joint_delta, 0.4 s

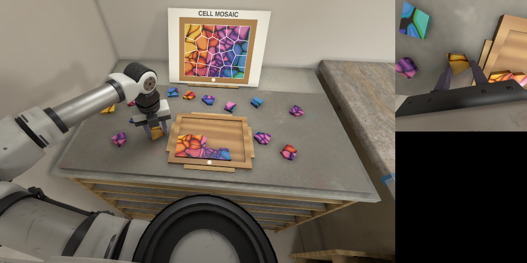R joints -88 99 91 122 83 84 -56, 606 184 46, 0 0 -100, 38 -92 0, 45. Torso joints 624. Base. Head 5 53. Camera 244 7 547, 60 5 -80, 9 -100 0

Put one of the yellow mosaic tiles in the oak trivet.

R580517468530473514545495 B500500500 E499500
